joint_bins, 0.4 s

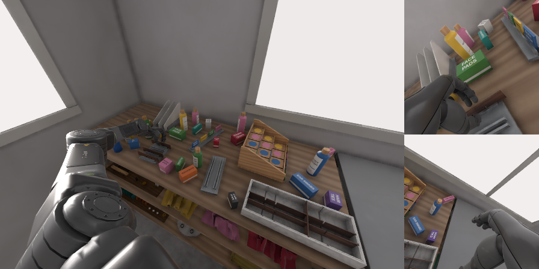R joints 108 33 -76 81 -107 91 -134, 571 -164 448, 0 0 -100, 100 0 0, 96, tips 15 -12 123, 21 106 124, 4 106 125, -13 107 122, -28 104 102. L joints 40 76 -61 46 120 -28 -33, 425 736 47, 9 3 -100, -95 -31 -9, 21, tips 15 -29 124, 24 -64 126, 6 -65 125, -10 -40 66, -21 -39 60. Torso joints 336. Base. Head 42 36. Camera 64 61 643, 59 54 -60, 67 -74 -1

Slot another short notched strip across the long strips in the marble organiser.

128 128 128 128 128 128 128 255 128 128 128 128 128 128 128 128 128 128 128 128 128 128 128 126 127 130 126 132 130 125 14 128 123 128 128 135 128 128 134 128 128 128 128 128 128 128 128 128 128 128 128 128
